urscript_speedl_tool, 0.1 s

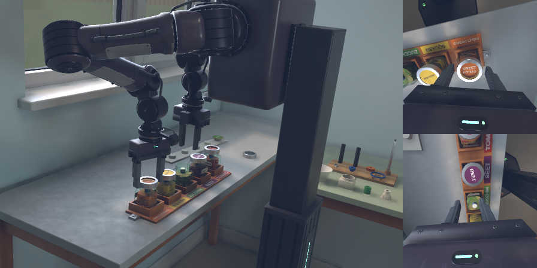R 2 457 1370, 0 100 0, 87 1 -49, 40. L -101 503 1161, 0 100 0, -72 0 -69, 68. Base. Camera 1421, 3 29 96, 100 -9 0

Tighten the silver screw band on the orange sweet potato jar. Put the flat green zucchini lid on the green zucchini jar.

speedl(in_tool([0.274, -0.076, 0.034, 0.00, 0.00, 0.00]), a=5) # right
rq_move(112) # right
speedl(in_tool([-0.002, -0.007, -0.001, 0.00, 0.00, 0.00]), a=5) # left
rq_move(98) # left
set_base([0.000, 0.000, 0.00])
